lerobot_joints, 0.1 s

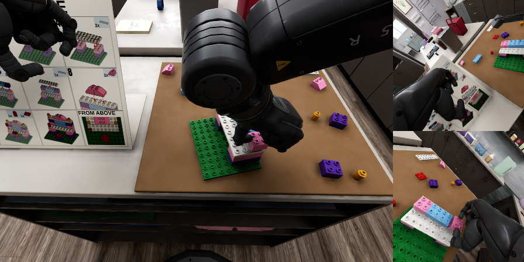R joints 146 13 -116 119 -65 97 -17, 378 -105 83, 1 1 -100, 25 -97 0, 16, tips 17 26 107, 18 67 108, 6 45 63, -10 42 56, -22 42 51. L joints 131 64 -75 121 100 -90 42, 409 223 222, 0 0 -100, -94 34 0, 21, tips 16 -22 107, 17 -72 108, 7 -44 74, -10 -41 66, -21 -39 59. Torso joints 166. Base. Head 2 42. Camera 169 4 387, 60 2 -80, 3 -100 -1
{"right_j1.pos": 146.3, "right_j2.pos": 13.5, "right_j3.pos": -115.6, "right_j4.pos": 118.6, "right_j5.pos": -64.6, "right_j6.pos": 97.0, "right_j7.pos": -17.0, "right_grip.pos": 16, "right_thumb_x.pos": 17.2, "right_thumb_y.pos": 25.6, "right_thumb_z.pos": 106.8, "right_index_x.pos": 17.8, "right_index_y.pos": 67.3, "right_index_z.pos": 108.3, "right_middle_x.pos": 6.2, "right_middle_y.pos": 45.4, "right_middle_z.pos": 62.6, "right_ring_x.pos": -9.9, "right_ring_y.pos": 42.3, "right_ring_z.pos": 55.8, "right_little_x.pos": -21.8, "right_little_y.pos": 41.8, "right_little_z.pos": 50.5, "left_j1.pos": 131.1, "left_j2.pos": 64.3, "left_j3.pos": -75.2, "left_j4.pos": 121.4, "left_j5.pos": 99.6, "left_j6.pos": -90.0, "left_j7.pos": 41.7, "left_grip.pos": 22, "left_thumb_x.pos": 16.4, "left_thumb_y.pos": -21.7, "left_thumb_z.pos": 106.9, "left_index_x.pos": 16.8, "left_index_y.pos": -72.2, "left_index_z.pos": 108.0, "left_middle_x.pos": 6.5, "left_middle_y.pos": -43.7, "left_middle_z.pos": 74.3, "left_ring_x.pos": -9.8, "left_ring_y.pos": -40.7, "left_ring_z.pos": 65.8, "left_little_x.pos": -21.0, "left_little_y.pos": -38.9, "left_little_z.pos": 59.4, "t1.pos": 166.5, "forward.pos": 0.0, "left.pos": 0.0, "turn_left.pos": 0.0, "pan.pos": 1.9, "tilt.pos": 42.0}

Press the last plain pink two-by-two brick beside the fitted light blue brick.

{"right_j1.pos": 146.4, "right_j2.pos": 13.6, "right_j3.pos": -115.6, "right_j4.pos": 118.7, "right_j5.pos": -64.7, "right_j6.pos": 97.0, "right_j7.pos": -17.0, "right_grip.pos": 0, "right_thumb_x.pos": 17.9, "right_thumb_y.pos": 36.5, "right_thumb_z.pos": 102.4, "right_index_x.pos": 19.4, "right_index_y.pos": 56.2, "right_index_z.pos": 103.6, "right_middle_x.pos": 6.3, "right_middle_y.pos": 44.6, "right_middle_z.pos": 63.3, "right_ring_x.pos": -10.0, "right_ring_y.pos": 42.5, "right_ring_z.pos": 55.7, "right_little_x.pos": -21.3, "right_little_y.pos": 41.4, "right_little_z.pos": 50.8, "left_j1.pos": 131.1, "left_j2.pos": 64.3, "left_j3.pos": -75.2, "left_j4.pos": 121.4, "left_j5.pos": 99.6, "left_j6.pos": -90.0, "left_j7.pos": 41.7, "left_grip.pos": 22, "left_thumb_x.pos": 16.9, "left_thumb_y.pos": -22.0, "left_thumb_z.pos": 107.3, "left_index_x.pos": 16.8, "left_index_y.pos": -72.2, "left_index_z.pos": 108.0, "left_middle_x.pos": 6.5, "left_middle_y.pos": -43.7, "left_middle_z.pos": 74.4, "left_ring_x.pos": -9.9, "left_ring_y.pos": -40.6, "left_ring_z.pos": 65.9, "left_little_x.pos": -20.7, "left_little_y.pos": -38.9, "left_little_z.pos": 59.5, "t1.pos": 166.5, "forward.pos": 0.0, "left.pos": 0.0, "turn_left.pos": 0.0, "pan.pos": 2.0, "tilt.pos": 42.0}
